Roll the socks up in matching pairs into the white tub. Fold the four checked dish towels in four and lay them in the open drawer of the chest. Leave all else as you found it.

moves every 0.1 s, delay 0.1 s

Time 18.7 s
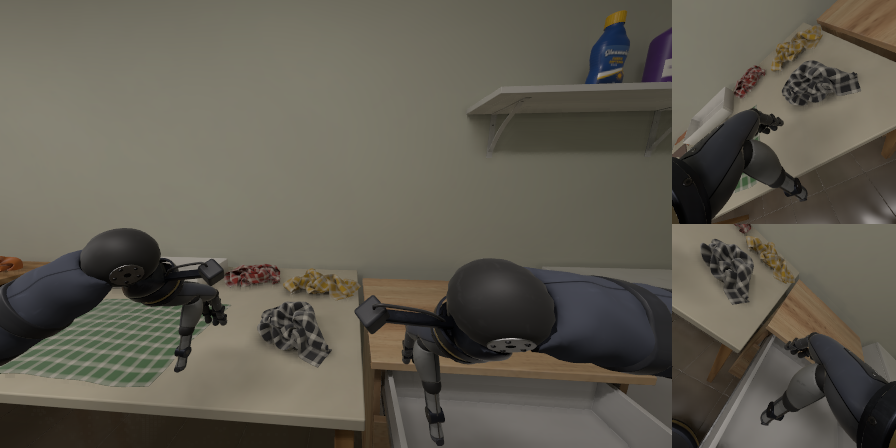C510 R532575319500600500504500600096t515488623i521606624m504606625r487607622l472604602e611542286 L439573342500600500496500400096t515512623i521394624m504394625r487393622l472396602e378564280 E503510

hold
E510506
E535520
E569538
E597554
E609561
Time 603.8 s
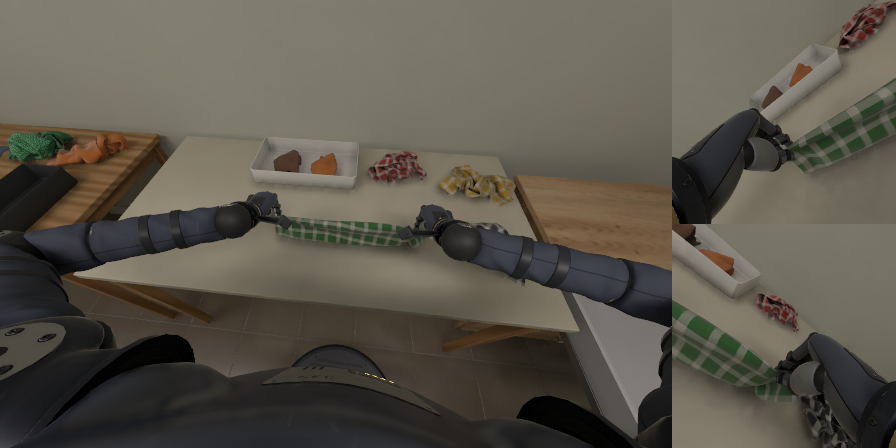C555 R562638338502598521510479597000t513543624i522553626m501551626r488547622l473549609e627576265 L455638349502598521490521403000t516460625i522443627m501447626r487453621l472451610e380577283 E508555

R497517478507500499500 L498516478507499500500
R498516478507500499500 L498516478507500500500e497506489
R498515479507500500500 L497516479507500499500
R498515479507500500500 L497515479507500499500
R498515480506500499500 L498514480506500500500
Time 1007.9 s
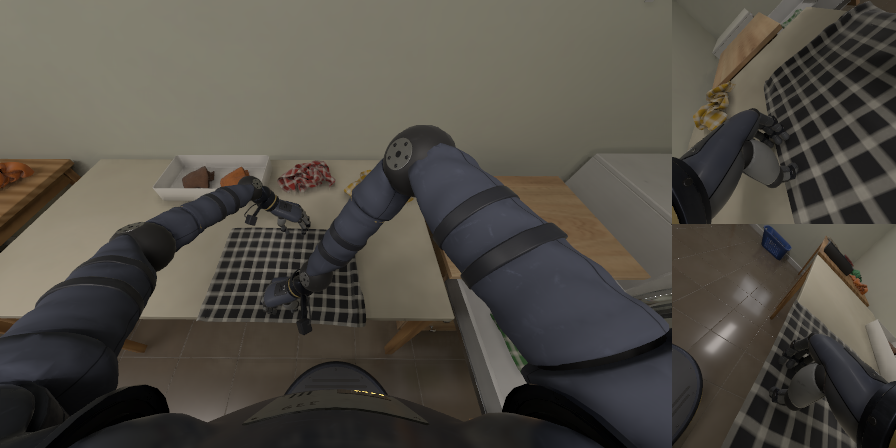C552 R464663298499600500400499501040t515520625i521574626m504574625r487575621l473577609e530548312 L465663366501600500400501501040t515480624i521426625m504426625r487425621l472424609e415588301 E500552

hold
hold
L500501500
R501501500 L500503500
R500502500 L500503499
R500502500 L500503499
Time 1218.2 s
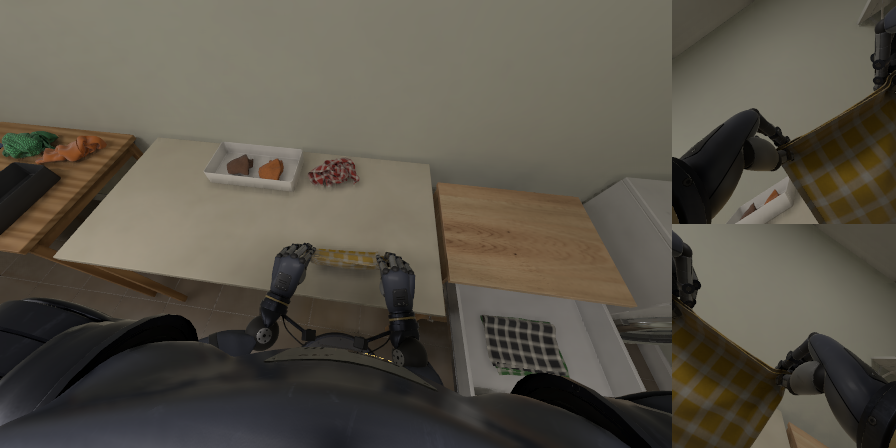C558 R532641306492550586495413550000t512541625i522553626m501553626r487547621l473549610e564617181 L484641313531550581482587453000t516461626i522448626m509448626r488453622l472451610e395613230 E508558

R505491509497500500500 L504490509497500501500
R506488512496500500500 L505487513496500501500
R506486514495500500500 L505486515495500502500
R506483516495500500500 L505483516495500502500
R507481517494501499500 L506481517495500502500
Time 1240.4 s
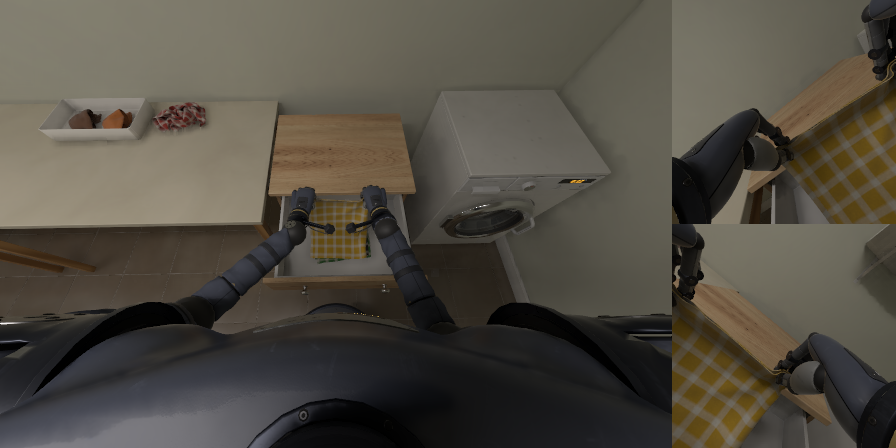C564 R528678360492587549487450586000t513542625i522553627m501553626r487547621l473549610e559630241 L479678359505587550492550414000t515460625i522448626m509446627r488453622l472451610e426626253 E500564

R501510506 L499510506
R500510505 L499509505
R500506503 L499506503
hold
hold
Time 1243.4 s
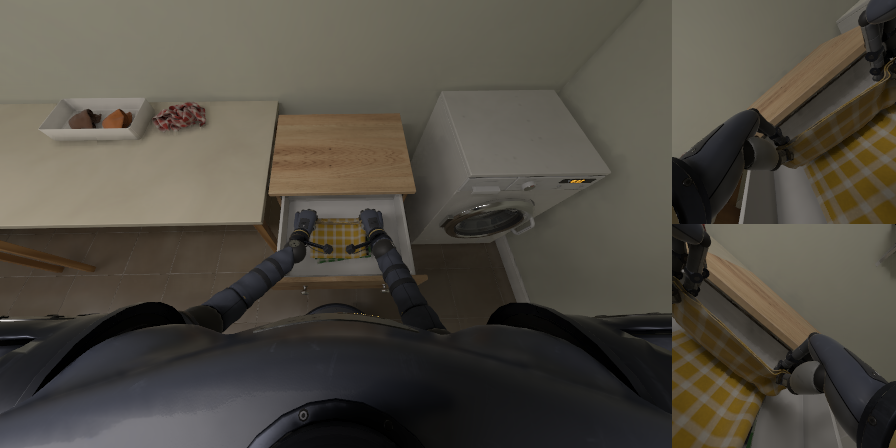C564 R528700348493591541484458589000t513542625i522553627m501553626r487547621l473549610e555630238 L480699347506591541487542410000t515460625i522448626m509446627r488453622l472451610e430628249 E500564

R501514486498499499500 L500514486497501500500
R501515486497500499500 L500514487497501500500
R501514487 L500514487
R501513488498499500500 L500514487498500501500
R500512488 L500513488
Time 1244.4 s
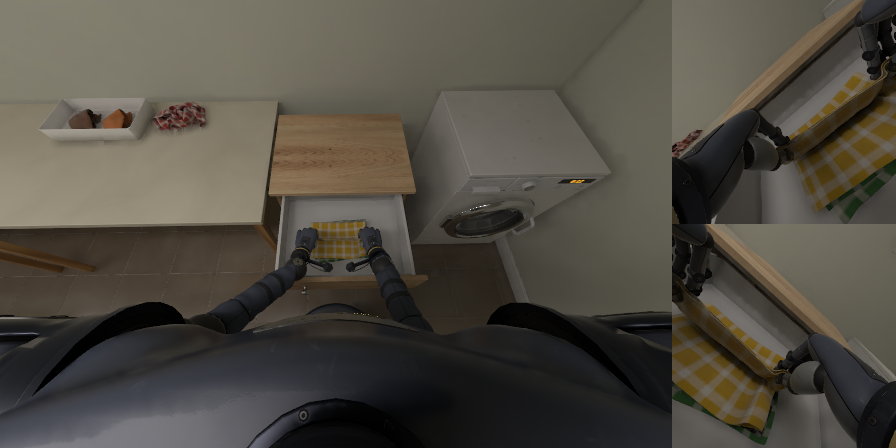C564 R528714334493593535482464592000t513542625i522553627m501553626r487547621l473549610e550630234 L480714333506593535486536408000t515460625i522448626m509446627r488453622l472451610e433629245 E500564

R500508493 L500508492
R500508493 L500508492499500501500
R500507494499500499500 L499507493
R501504496 L500504496
hold
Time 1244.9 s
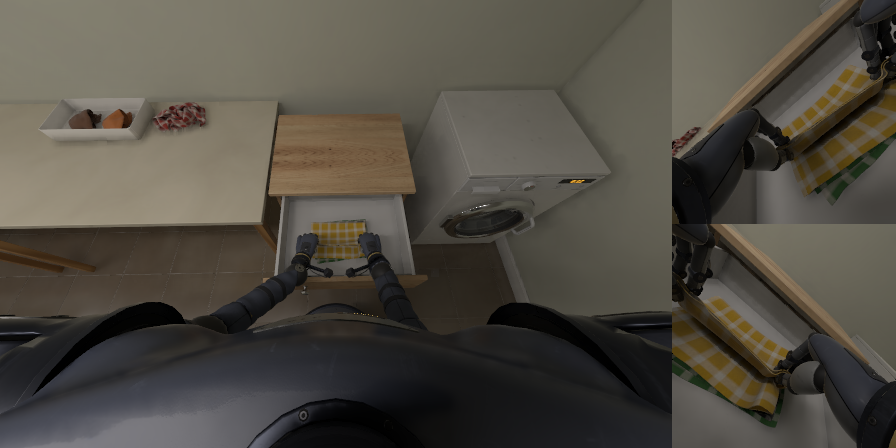C564 R528718331494594534482466592000t513542625i522553627m501553626r487547621l473549610e548629233 L480717330505594534486535407000t515460625i522448626m509446627r488453622l472451610e434629244 E500564

L500500500
hold
Rt507540476 Lt505458476
Rt505528485i497483492m503493495r499505501l498505500 Lt504470485i497516493m495509495r499494500l499495500
Rt503503496i498501498m503506498r500511501l497515501 Lt501495496i499496500m496496498r499487500l498484501
Rt502484500i499513499m503515500r500523502l498520500 Lt500514499i499486499m497487499r499479500l499477501
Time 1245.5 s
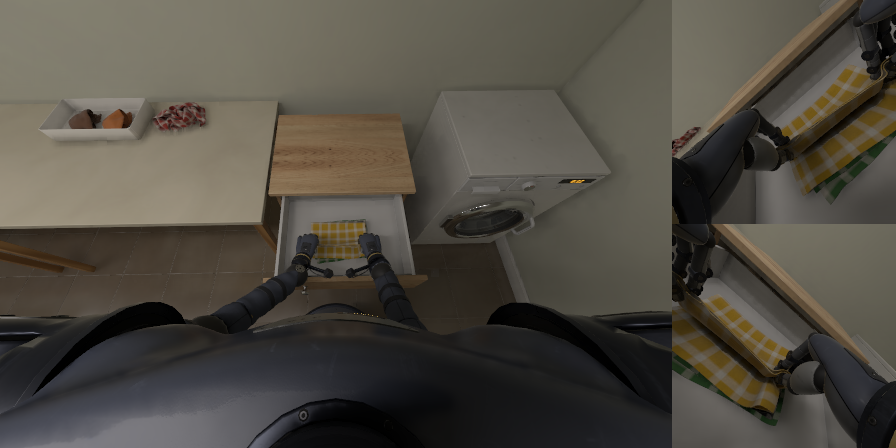C564 R528718330494594534482466592000t513542625i522554627m501553626r487548622l473550609e548629233 L480717330505594534486535407000t515460625i522447626m508446627r488452622l472450609e434629244 E500564

Rt502481500i501517500m502514500r500516500l500515500 Lt501517500i501483500m499487499r500483500l501484500
Rt501480501i501515499m502512500r501510499l501508499 Lt500519500i500484498m498487499r501489500
Rt500492500i500506499m501505500r500504498l502505499 Lt500508500i500493499m499494499l501498499
Rt500499500i500500499m500501500 Li500499499m500498500
Rr500502500l501502500 Li500502501
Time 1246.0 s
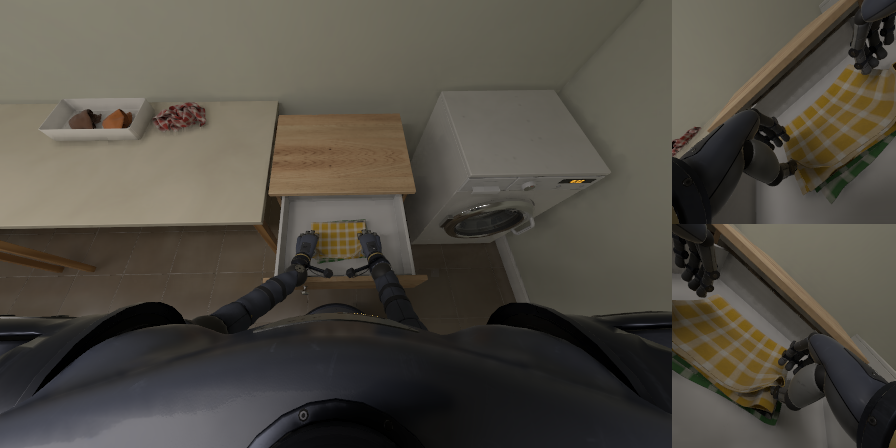C564 R528718331494594534482466592033t515523624i521571625m505570625r488568622l472570609e548629233 L480717330505594534486534407033t515477624i521429625m504430625r488431622l472430610e434629244 E500564

hold
Lt500499500i500501500
hold
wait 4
R500500496 L500500496l500499500
R500500492t500499500m500501500l500501500e503500492 L500500492t500501500i500499500m500499500r500499500
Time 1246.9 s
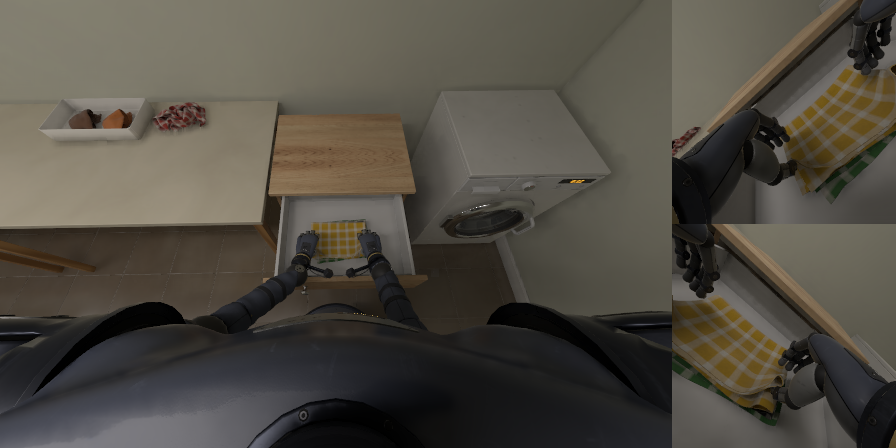C564 R528718331494594534482466592031t515524624i521570625m504570625r488570622l473572609e548629233 L480717330505594534485534407030t515476624i521431625m504431625r488430622l472429610e434629244 E500564

R500499489e504500490 L500499489
R500499488i500501500r500501500e503500489 L501498489r500499500l500499500
R500499489l500501500 L500498488
R500499488t500499500m500501500l500501500 L500498488t500501500i500499500m500499500r500499500l500498500
R500497490r500501500 L500498491
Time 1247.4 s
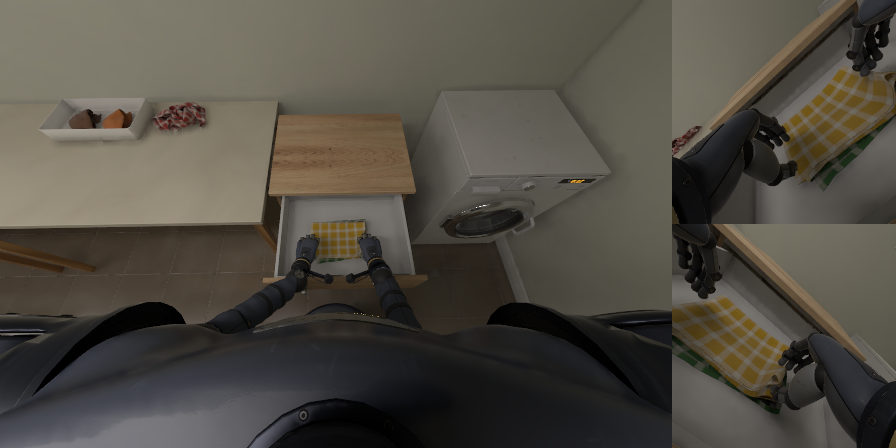C564 R528717325494594534482466592032t515523624i521571625m504570625r488571622l473573609e549629227 L480717324505594534486534407032t515477624i521430625m504430625r488429622l472427610e432629238 E500564

R500497491 L500497492
R501495495 L500495495
R501494497 L500493497
R500491499 L500491498
R499489498 L500489498
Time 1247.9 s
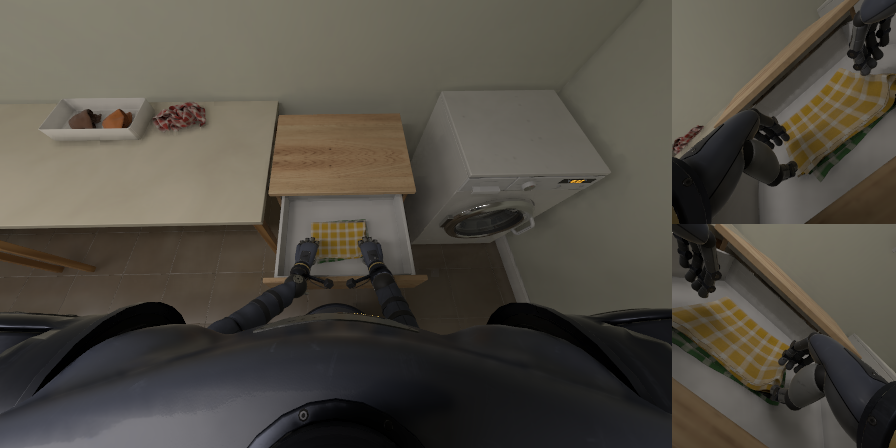C564 R528715321494594534482466592034t515523624i521571625m504571625r488572622l473573609e550629223 L480714321505594534486534407034t515477624i521429625m504429625r488428622l472426610e430629235 E500564

R500489498 L500488499
R501489499 L500489499
R500490500 L500490500
R499491500 L500491500
R500494500 L500495500
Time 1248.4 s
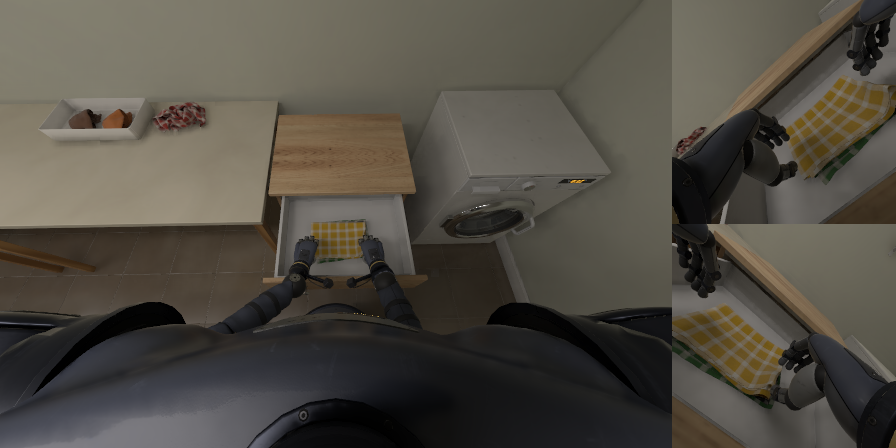C564 R528709321494594534482466592034t515523624i521571625m504571625r488572622l473573609e553628219 L480709320505594534485534407034t515477624i521429625m504429625r488428622l472426610e427628232 E500564

hold
R500500500
hold
R501499501 L500498501
R504493507499500500500 L497493506498501500500
R507486513497499500500 L493487511497501500500
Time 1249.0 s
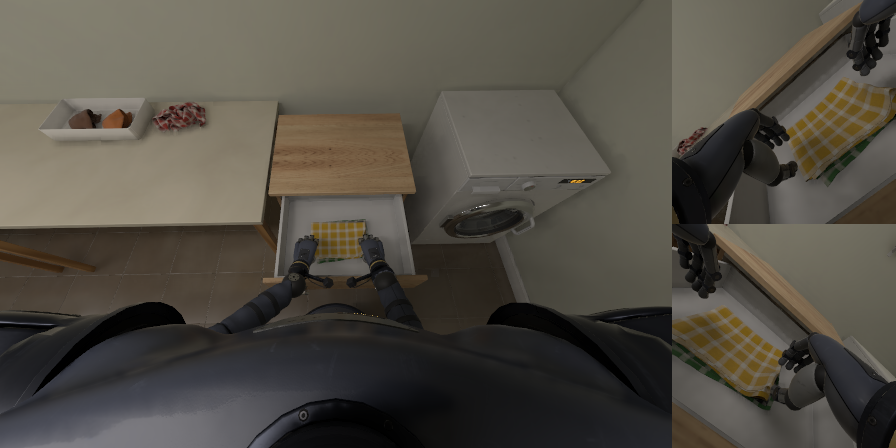C564 R528708321494594534482466592034t515523624i521571625m504571625r488572622l473573609e554628218 L480707320505594534486534407034t515477624i521429625m504429625r488428622l472426610e427628231 E500564

R510482516496498500500 L492483515496501500500
R512480516496497500500i500501500l500501500 L491480515496501501500
R513476515497497500500 L490476514496502501500
R514472513497498499500t500499500m500501500r500501500 L487473513t500501500i500499500m500499500r500499500
R515468512500499500500 L485470512
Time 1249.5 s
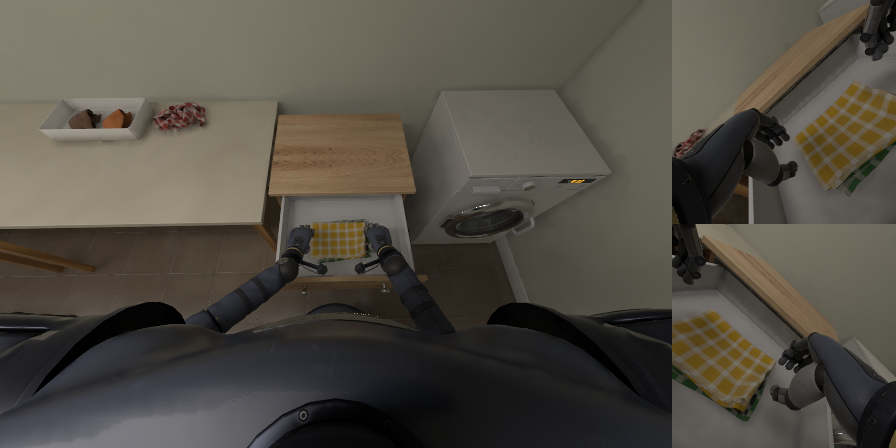C564 R534698328493596528479471593034t515523624i521571625m504571625r488572622l473574609e571628224 L475697327505596527483528405034t515477624i521429625m504429625r488428622l472426610e417625238 E500564

R517466512502499501500t500498500i500501500m500501500r500501500l500501500 L483467510502500499500t500502500i500498500m500498500r500498500l500499500e473487508
R518465511503500501500m500501500r500501500 L482464510504500499500i500499500
R518464510504500501500i500502500m500501500r500501500l500502500 L482465509504500499500i500499500l500498500
R518466508504500501500m500501500r500501500 L483466508503500499500
R517467506503500501500t500499500m500501500r500501500 L483467506503500500500t500501500i500499500m500499500r500499500
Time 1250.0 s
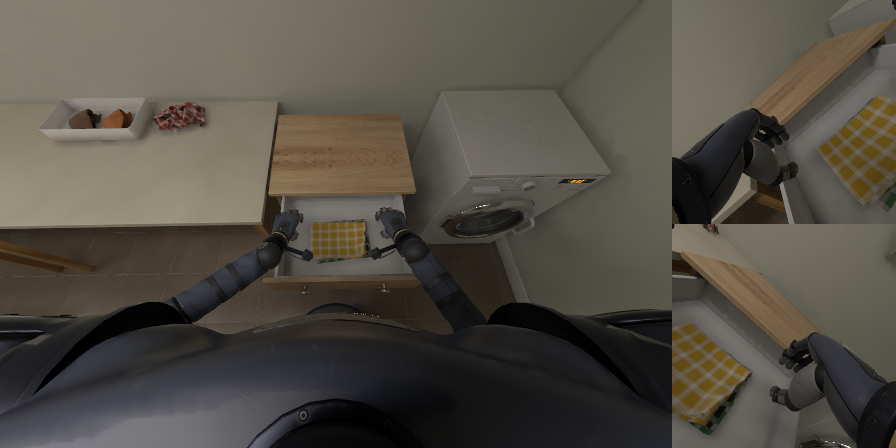C564 R543679335492595531478468592037t515521624i521573625m504573625r487573622l473575609e586625227 L467679333506595531483532407037t515479624i521427625m504427625r488426622l472425610e403618241 E500564

R515470504503500501500 L484470504503500500500
R513473503t500499500m500501500r500501500 L486473502503500499500t500501500i500499500
R512477502502500500500 L487476501e482486501
R510480501502500500500 L489480501502500500500e484487502
R506488500 L493488501e491492501
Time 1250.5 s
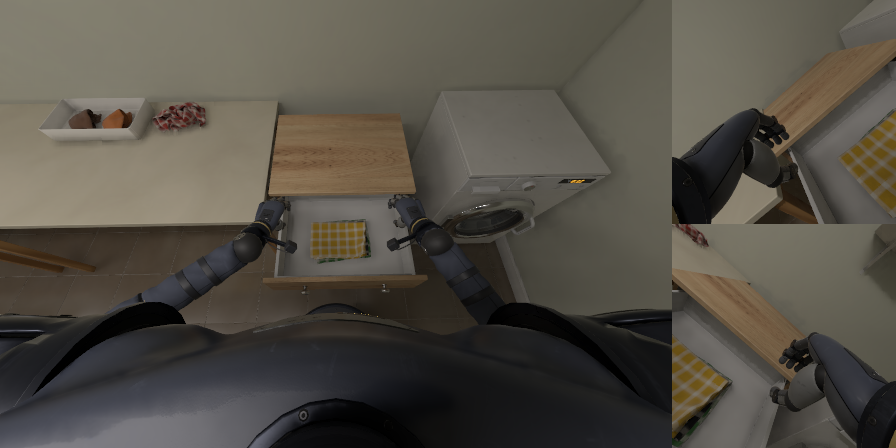C564 R551664337491593536478463591039t515520624i521574625m504574625r487575622l473576609e597620227 L458664335507593535483536408039t515480624i521426625m504426625r488425622l472424610e392611241 E500564

hold
hold
hold
B500500502
B500500507
B500500515
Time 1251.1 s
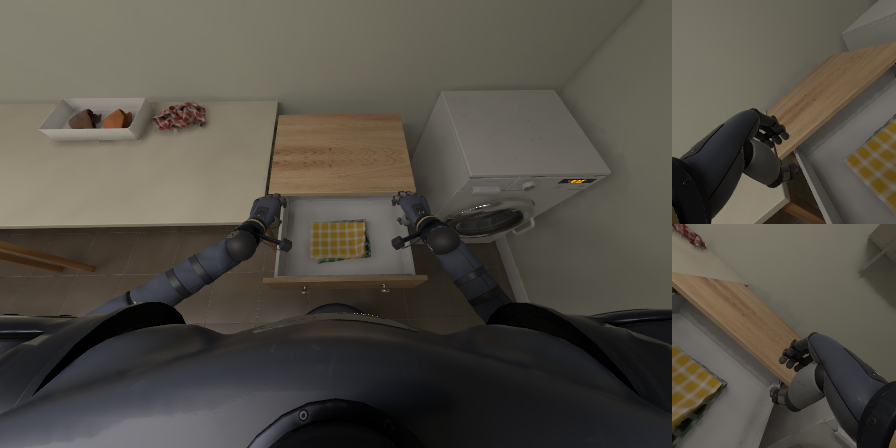C564 R552661337491593536478463590039t515520624i521574625m504574625r487575622l473576609e599619227 L457661335507593537483537409039t515480624i521426625m504426625r488425622l472424610e390609242 E500564

L500500500 B500500524
R499500500 B500500531
L499500500 B500500538
B500500545
B500500552
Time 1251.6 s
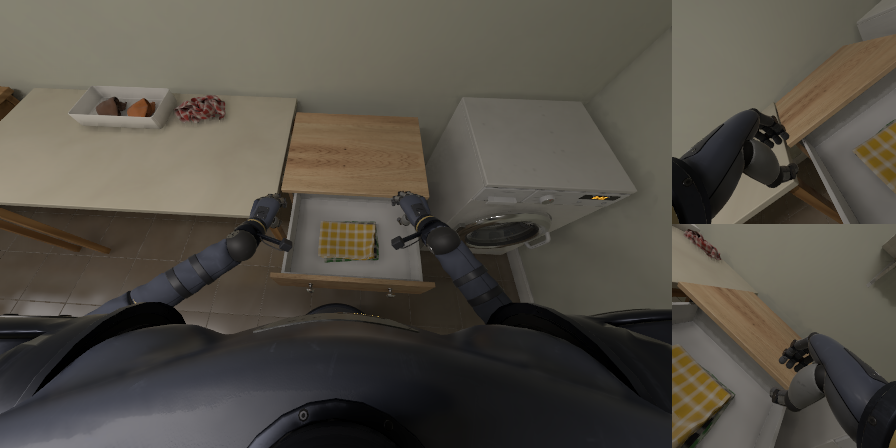C564 R552661337491593536478463590039t515520624i521574625m504574625r487575622l473576609e598619227 L457661335507593537483537409039t515480624i521426625m504426625r488425622l472424610e390609242 E500564

R499499500 L499500499 B500500557
B500500563
R499500500 B500500568
B500500572
B500500575
